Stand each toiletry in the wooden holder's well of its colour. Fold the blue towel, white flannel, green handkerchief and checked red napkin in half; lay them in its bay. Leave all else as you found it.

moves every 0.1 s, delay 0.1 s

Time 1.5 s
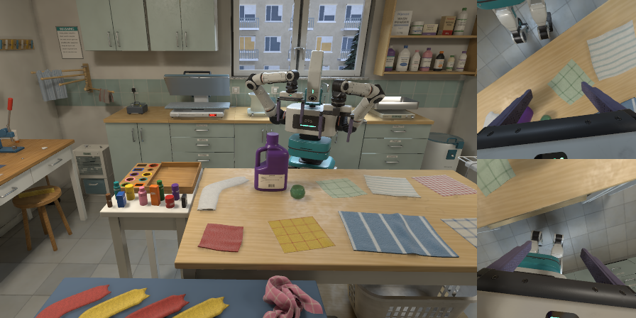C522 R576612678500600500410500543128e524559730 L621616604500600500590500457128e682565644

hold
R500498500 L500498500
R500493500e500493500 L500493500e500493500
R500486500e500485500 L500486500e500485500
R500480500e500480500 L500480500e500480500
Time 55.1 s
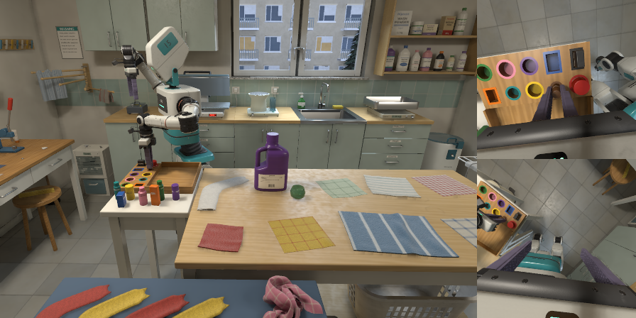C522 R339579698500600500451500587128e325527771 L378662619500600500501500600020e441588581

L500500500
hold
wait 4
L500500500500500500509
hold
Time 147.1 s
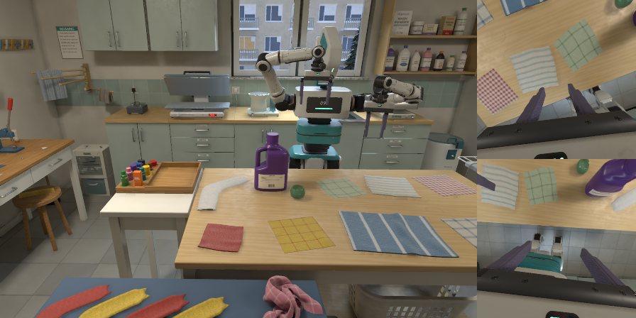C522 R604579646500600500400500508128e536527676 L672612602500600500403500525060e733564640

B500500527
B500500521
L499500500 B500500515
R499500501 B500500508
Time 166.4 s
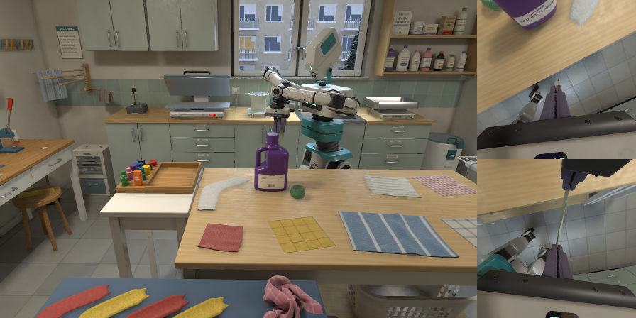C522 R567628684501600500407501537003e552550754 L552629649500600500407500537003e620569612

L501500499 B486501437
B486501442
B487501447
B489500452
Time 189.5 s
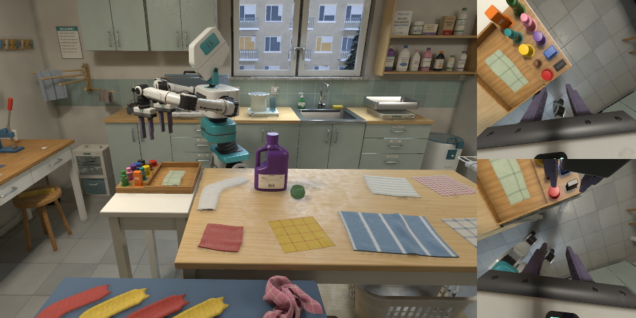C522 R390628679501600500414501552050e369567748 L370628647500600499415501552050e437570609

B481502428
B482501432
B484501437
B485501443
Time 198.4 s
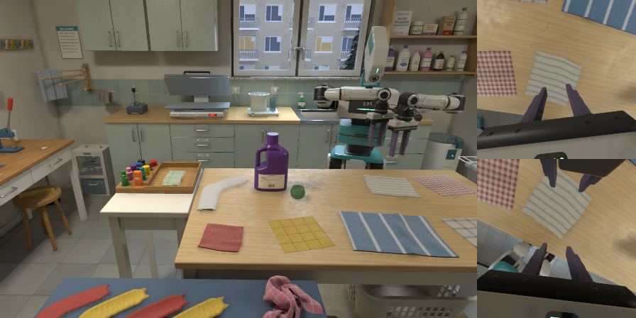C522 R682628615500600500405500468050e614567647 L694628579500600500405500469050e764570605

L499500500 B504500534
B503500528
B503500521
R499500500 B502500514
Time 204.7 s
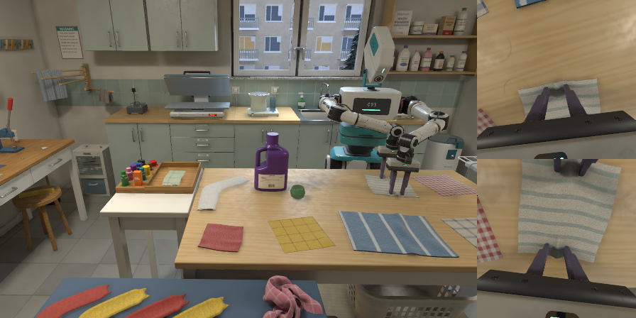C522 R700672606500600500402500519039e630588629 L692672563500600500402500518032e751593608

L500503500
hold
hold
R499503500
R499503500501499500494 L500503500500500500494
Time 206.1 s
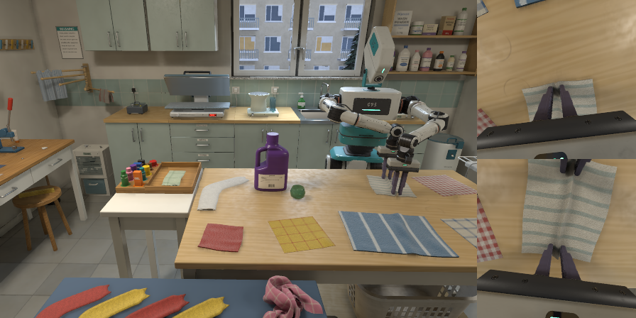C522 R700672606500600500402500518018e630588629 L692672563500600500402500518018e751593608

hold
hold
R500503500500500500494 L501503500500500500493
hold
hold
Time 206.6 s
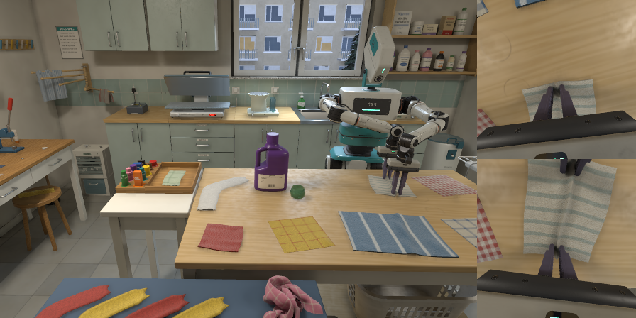C522 R700672606500600500402500518013e630588629 L692672563500600499402500518018e751593608

R499502500 L501503500501500499504
hold
L500504500500500500500
R500503500500500500495 L501504500500500500495
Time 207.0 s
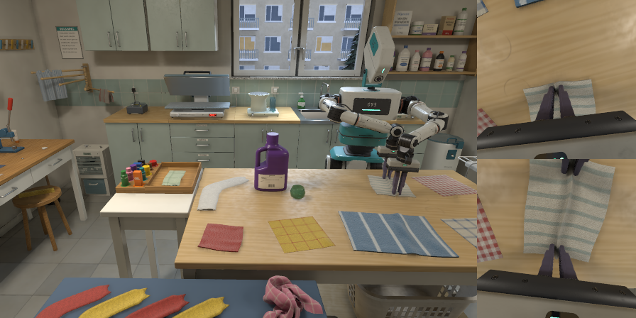C522 R700672606500600500402500518013e630588629 L692672563500600500402500518012e750593608

L501503500
R499503500501500500495 L501503500500500500495
hold
L501504499
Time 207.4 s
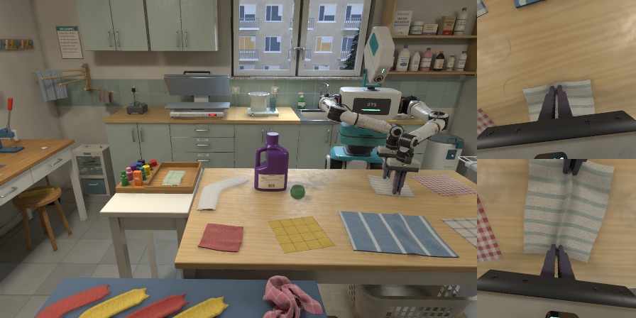C522 R700672606500600500402500518007e630588629 L691672563500600499402500518007e751593608

hold
hold
hold
hold
hold
hold
hold
hold
hold
hold
L501503499
hold
hold
L501504499
hold
hold
hold
hold
hold
hold
hold
hold
hold
hold
hold
L501503499
hold
L501504499
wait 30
R500499500 L501499499
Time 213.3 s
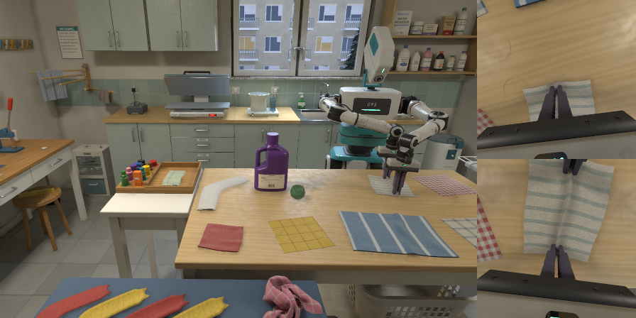C522 R700672606500600500402500518007e630588629 L691672563500600500402500518007e751594608

R500494500 L501494499
R500486500 L501487500
R500479501 L500479500
R501475501 L500475500
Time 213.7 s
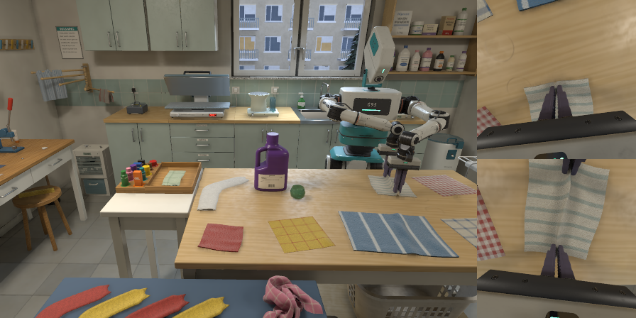C522 R700667606500600500402500518007e630586629 L692668563500600500402500518006e751592607

R500474500500500501500 L500473500
R500473500 L500473500
R500473500 L500473500
R500473500 L500473500
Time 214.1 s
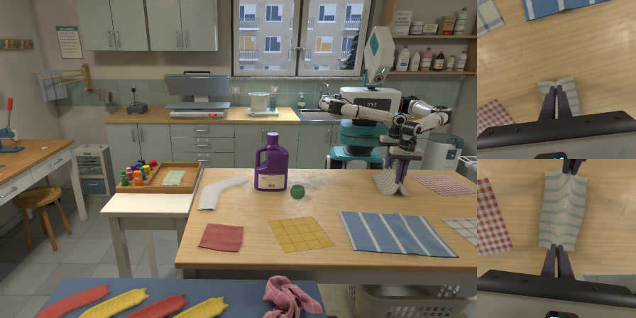C522 R700656607500600500402500518007e629580630 L692656563500600500402500518006e752586607

R501474501 L501474500
R502476502 L502476501
R502478503500499500500 L503478502500498500500
R499481504500495500500 L507480503500494500500
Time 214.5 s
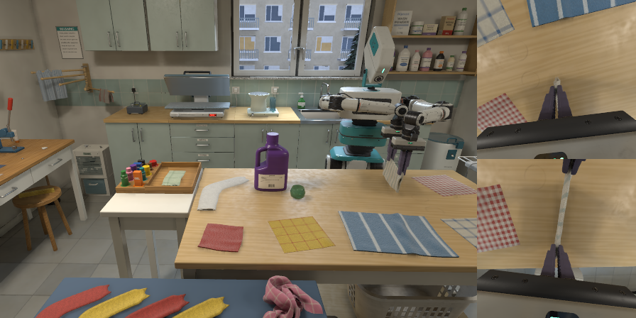C522 R700644607500600500402500518007e629574630 L692645563500600500402500518006e753580608

R497483506500491500500 L511483504501491500500
R497485506500489500500 L513485505501490500500
R497487507501489500500 L514487506500489500500
R497488508501489500500 L515488507500489500500
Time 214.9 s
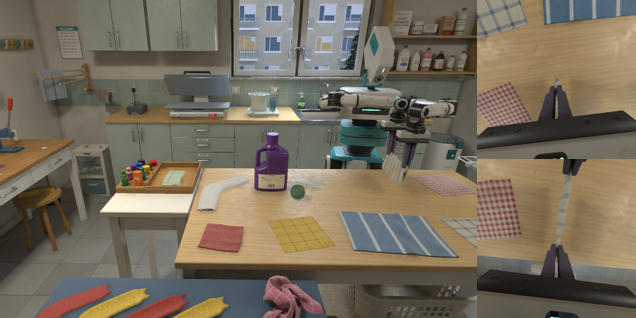C522 R699637609500600500400500504007e628571631 L697637565500600500400500504006e757576608

R498488507500489500500 L515489507500489500500
R498488506500489500500 L515488507500489500500
R498489506500489501500 L515488508500489500500
R498489506500489501500 L515488509501489499500
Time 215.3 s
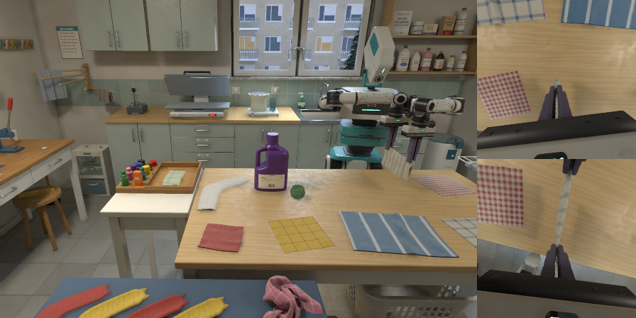C522 R698631612500600500401500487006e626569632 L704632568499600499401499487006e766573609

R499488507501489500495 L514488509501489499500
R498489506501490500500 L513489509500490500500
R498490504500491500500 L512490508500491500500
R499492503500492500500 L511491506501492500500
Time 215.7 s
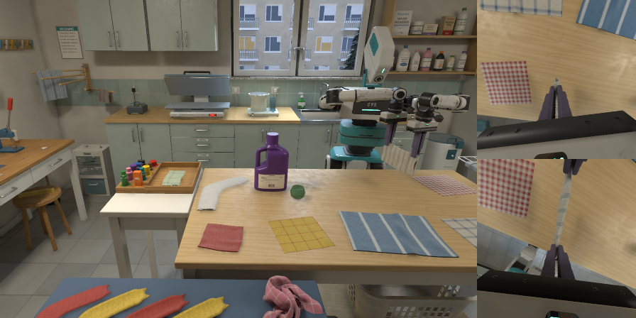C522 R697626615500600500404500471005e625567633 L710627572500600499404500471006e773571611

R499494503500493500500 L508493506501494500500
R499495502500495500500 L506496504500496500500
R500496501500497500500 L504498503500497500500
L502499501
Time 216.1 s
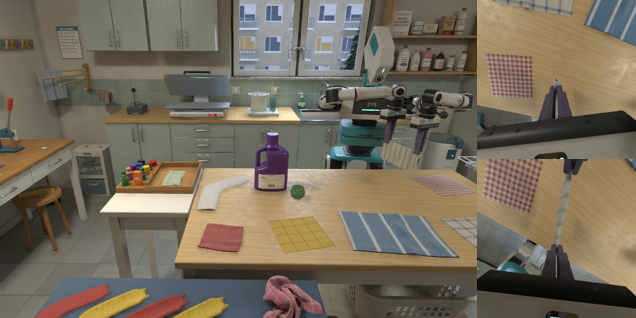C522 R697623616500600500407500463004e625566633 L713624574500600500407500463006e777569612

hold
hold
hold
hold
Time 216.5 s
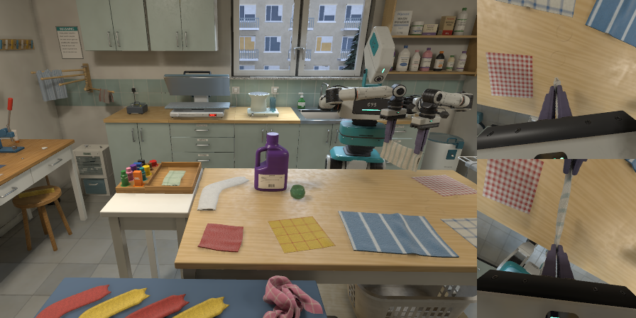C522 R697623616500600500407500462004e625566633 L714624574500600500407500462006e777569612

L500500500
hold
hold
hold
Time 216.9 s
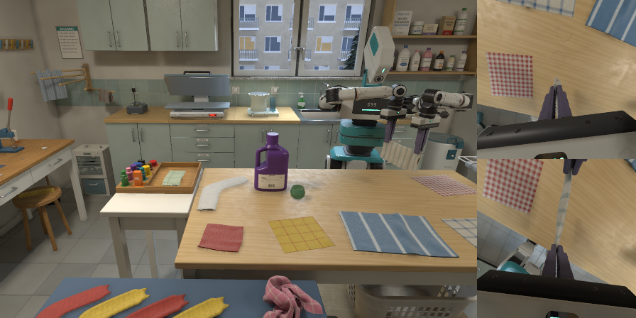C522 R697623616500600500407500462004e625566633 L714624574500600500407500462006e777569612

L500500500500500500497
hold
hold
hold
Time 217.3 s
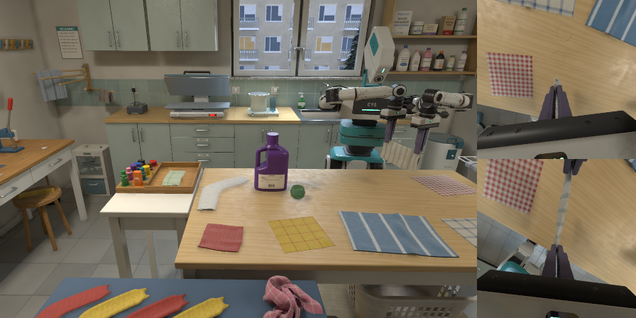C522 R697623616500600500407500462004e625566633 L714624574500600500407500462006e777569612

hold
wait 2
B500500498
B498500493
B496500486
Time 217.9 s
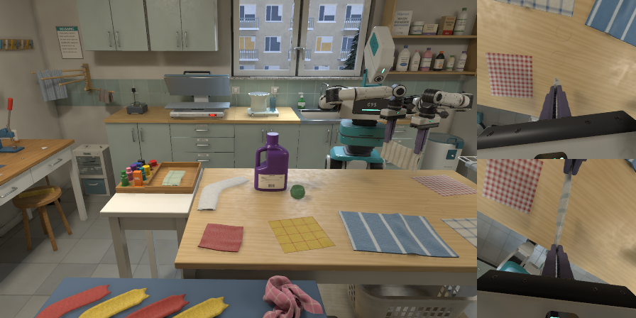C522 R697623616500600500407500463004e625566633 L713624574500600500407500463004e777569612

B495500479
B493500471
R499500500 L499500500 B491500464
B490501458
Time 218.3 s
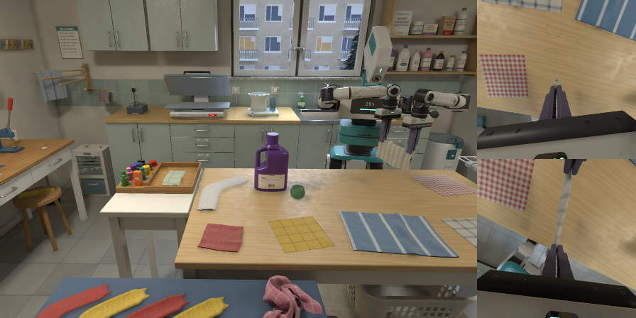C522 R691623619500600500405500470004e621566640 L703624576500600500405500470004e771569609

B488501452
B487501446
L499500500 B486500440
R499500500 B485501435
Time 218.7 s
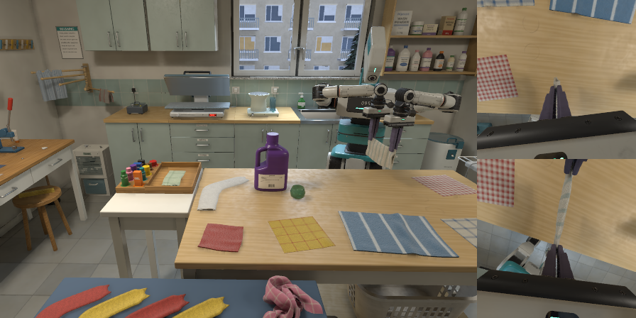C522 R678623627500600500401500485004e613566658 L684624583500600500401500485004e757569605

B483501431
B482501428
R500500501500501500500 B482501425
B481501422
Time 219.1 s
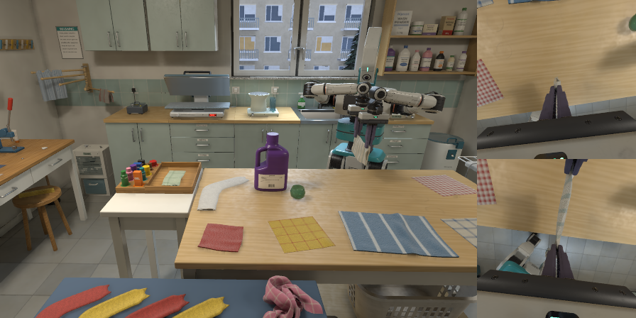C522 R663623641500600500400500507004e606566685 L659624597500600500400500507004e736569602

B481502420
B480502419
B480502419
B480501419
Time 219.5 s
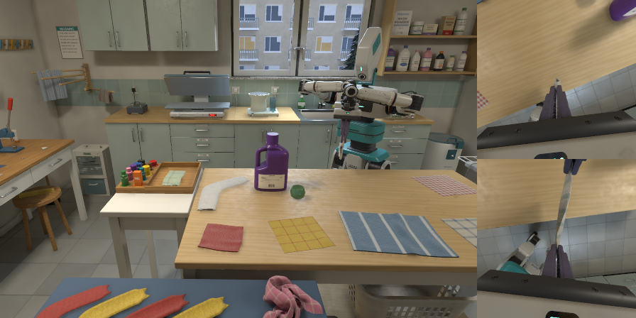C522 R650623661500600500405500532004e606566717 L636624618500600500405500531004e712569605

B481501419
B481501421
B482502424
B482502426
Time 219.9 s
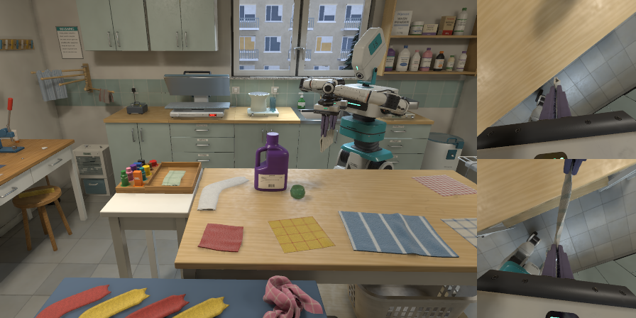C522 R643623683500600500416500554004e613566749 L618624646500600500416500554004e688569614

B483501429
B484500434
B485501439
B486501444
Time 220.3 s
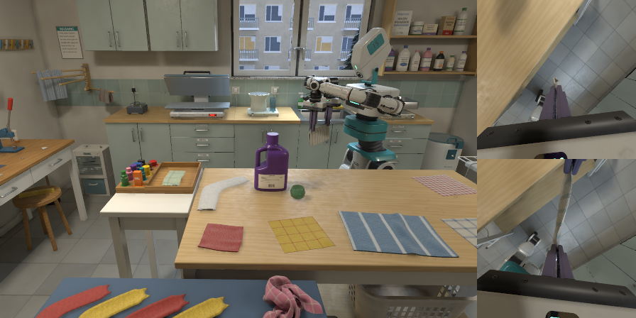C522 R641623703500600500429500571004e627566774 L609624672500600500429500571004e670569626

B488501449
R500500499 B490500455
B491500461
L500500499 B492500468
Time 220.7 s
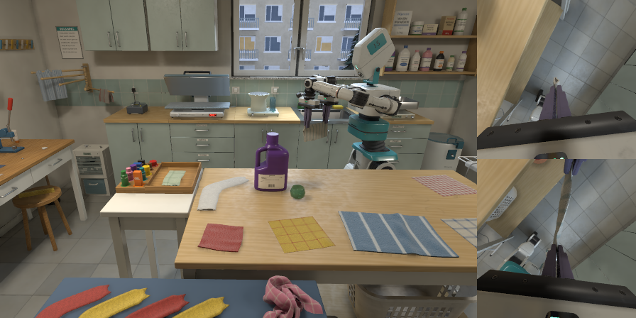C522 R642623717500600500441500581004e640566790 L606624691500600500441500580004e659569637

B494500476
B496500483
R500500499 L500500499 B497500490
L500500499 B499500496
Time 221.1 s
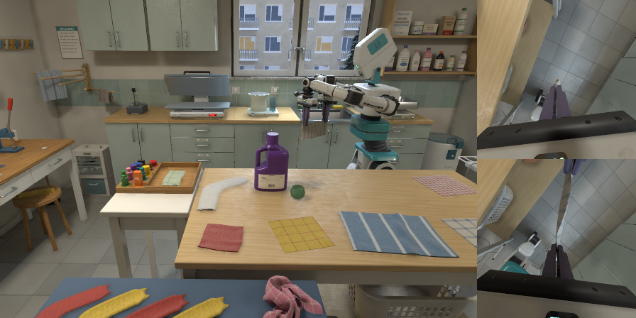C522 R644623723500600500447500585004e647566797 L605624700500600500446500584004e654569643

B503500500
B508500500
B513500500
B518500500
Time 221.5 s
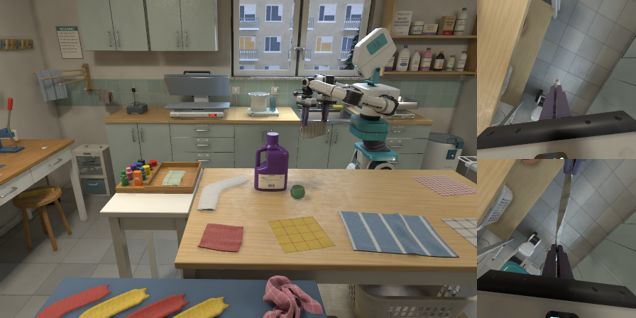C522 R642623723500600500447500585004e646566798 L603623700500600500447500585004e652569644

B522500500
B526500499
B530500499
B535500499
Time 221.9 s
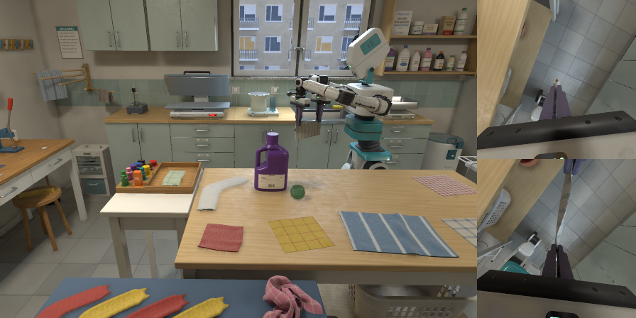C522 R631623724500600500447500585004e637566798 L593623700500600500447500585004e643569644

B539500500
B543500500
B547500499
B550500499
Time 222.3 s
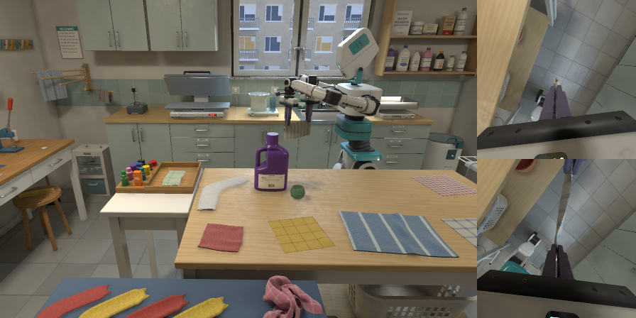C522 R613623724500600500447500585004e620566798 L575624701500600500447500585004e625569644

B554500499
B557500499
B560500499
B562500499
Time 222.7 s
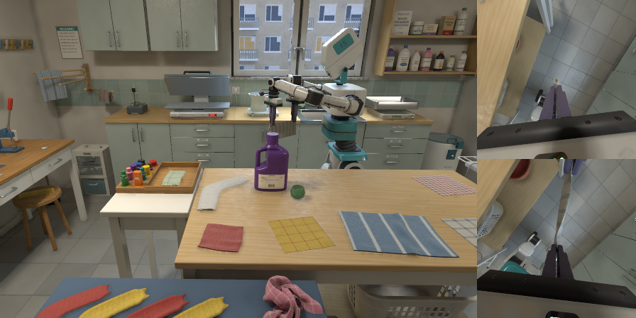C522 R588623724500600500447500585004e596566799 L550624701500600500447500585004e601569645

B564500499
B566500499
B568500499
B570500499
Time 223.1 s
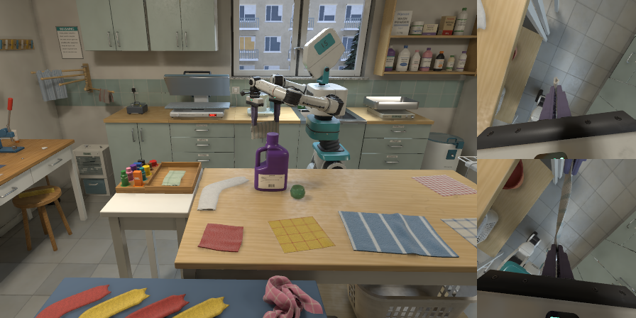C522 R559623725500600500448500585004e568566799 L521624702500600500447500585004e572569645

B572500499
B572500499
B573500499
B573500499
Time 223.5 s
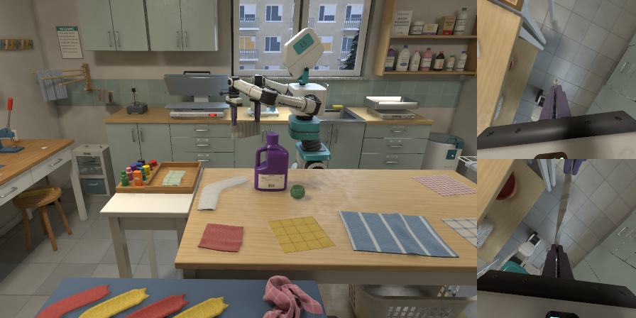C522 R527623726500600500448500585004e536566800 L488624703500600500448500585004e540569646

B573500499
B572500499
B572500498
B571500498
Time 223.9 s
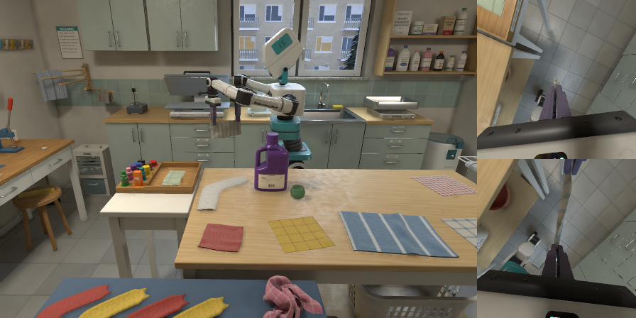C522 R494623727500600500448500586004e503566801 L456624704500600500448500585004e507569647

B570500499
B568500499
B566499499
B564499499
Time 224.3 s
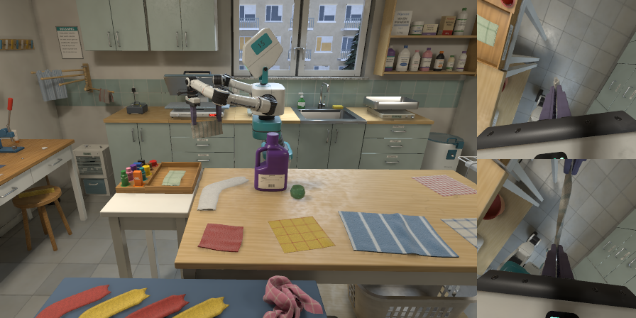C522 R463623728500600500449500586004e472566802 L424624705500600500448500586004e475569648

B562500499
B560501499
B557500499
B553500499
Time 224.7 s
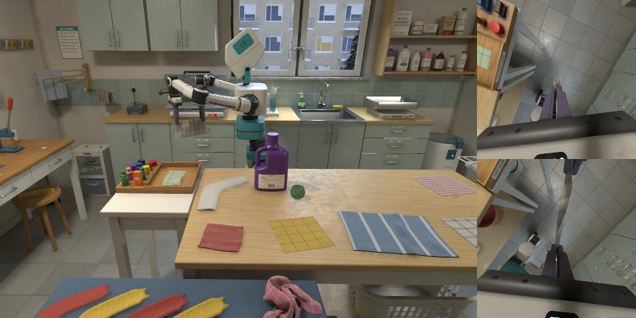C522 R435623729500600500449500586004e445566803 L397624706500600500449500586004e447569649

B550500500
B546500500
B543500499
B539500499
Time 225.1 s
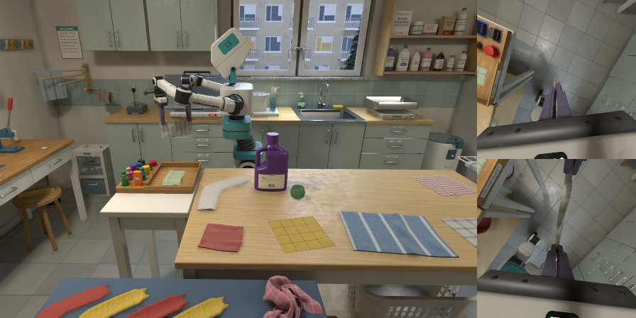C522 R414623729500600500449500586004e422566804 L375624707500600500449500586004e424569650

B534500499
B530500500
B526500500
B521500500
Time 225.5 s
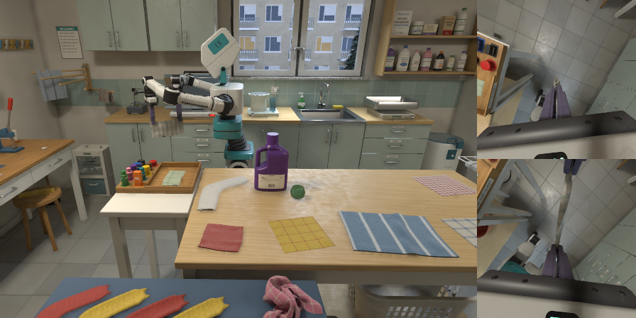C522 R399623730500600500449500586004e406566804 L360624708500600500449500586004e408569650

B517500499
B512500499
B507500500
B503500501
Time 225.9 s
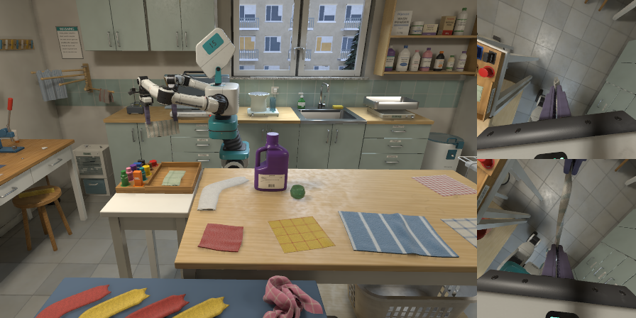C522 R392623731500600500449500586004e399566805 L353624708500600500449500586004e400569651

B502500505
B503500513
B506500523
B508500532
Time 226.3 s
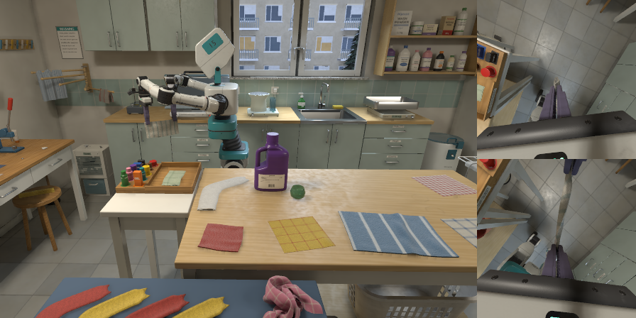C522 R391623728500600500447500585004e396566803 L353624705500600500447500585004e400569649

B511500540
R500500499 L500500499 B513501548
B514501556
R500500499500499500500 L500500498 B516501562
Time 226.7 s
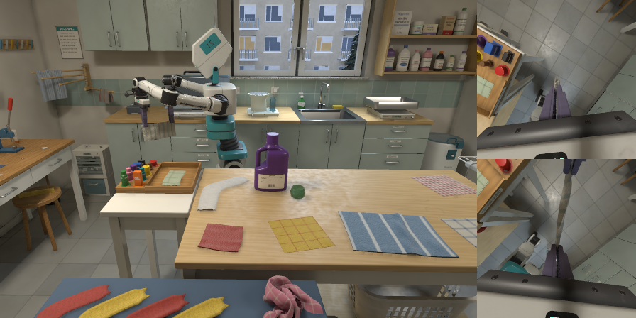C522 R389623716500600500436500577004e385566792 L354624687500600500436500577004e408569640

L501500499 B517501568
L500500500500499500500 B518501572
B519501575
R501500499 B520501577
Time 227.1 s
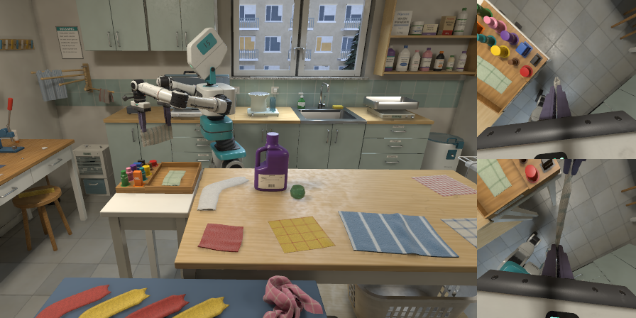C522 R388623695500600500421500561004e369566770 L361624660500600500421500561004e423569625

B520502579
B520502579
L501500499 B520501578
B519501576
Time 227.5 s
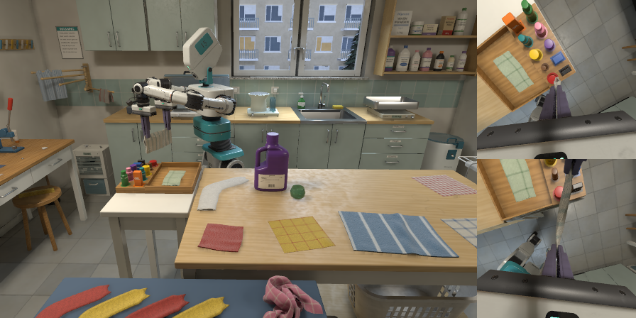C522 R394623673500600500408500540004e356566740 L375624632500600500408499540004e444569614

B518501572
B517501568
B516501563
B514501556
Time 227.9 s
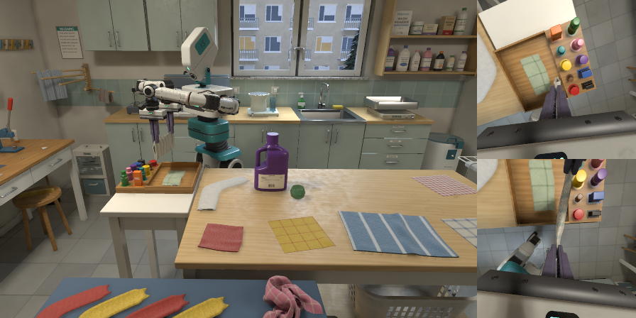C522 R403623654500600500402500519004e351566711 L394624610499600500402499519004e465569607

L500500501 B513501549
R499500501 L499500501499500499500 B511501542
B508500533
B506500524
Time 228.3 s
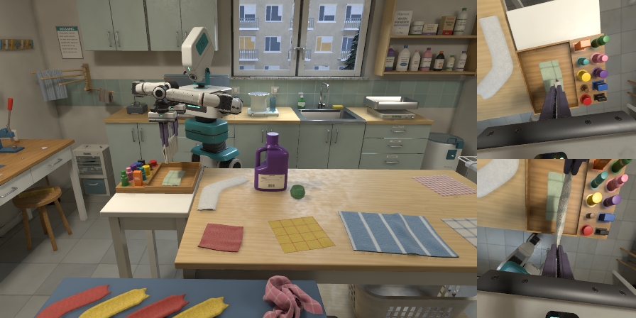C522 R411623643500600500400500505004e352566691 L408624599500600500400500504004e481569606

B504500515
L499499500
hold
hold
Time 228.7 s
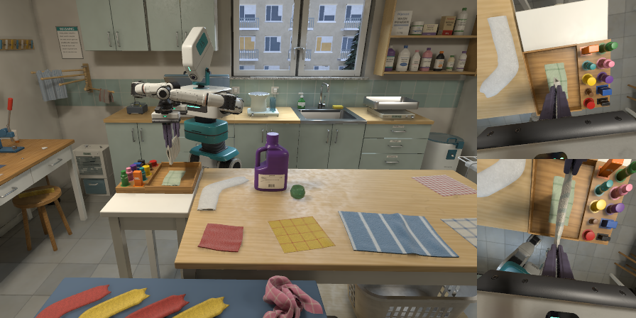C522 R413623641500600500400500501004e353566684 L412624596500600500400500501004e485569606

L500500500
R500500500
hold
hold
